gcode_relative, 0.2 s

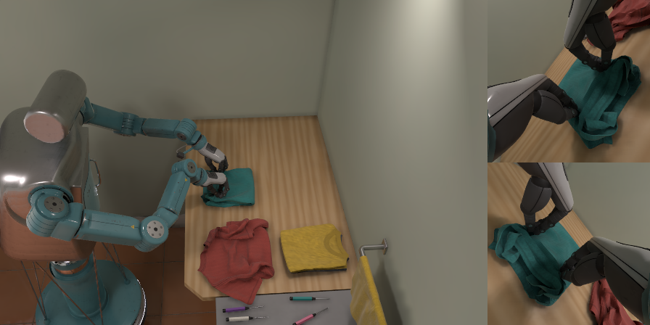R 583 68 812, 10 -1 -99, 97 24 10, 0, tips 15 43 124, 21 51 126, 4 50 124. L 592 183 812, 11 -1 -99, -92 38 -10, 0, tips 14 -42 124, 21 -51 126, 4 -51 125. Base. Camera 482 -1171 2220, 11 70 -71, 99 -14 2

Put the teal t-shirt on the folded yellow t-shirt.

T1 G91 G1 X-7.5 Y0.9 Z-2.1
T1 M100 (thumb) 1.0 5.2 -3.2
T1 M100 (index) -0.1 -4.2 -2.1
T1 M100 (middle) 1.0 -2.1 -1.1
T2 G91 G1 X-7.7 Y0.5 Z-1.1
T2 M100 (thumb) 1.7 -9.7 -3.7
T2 M100 (index) -0.2 5.9 -2.9
T2 M100 (middle) 0.0 3.7 -1.9
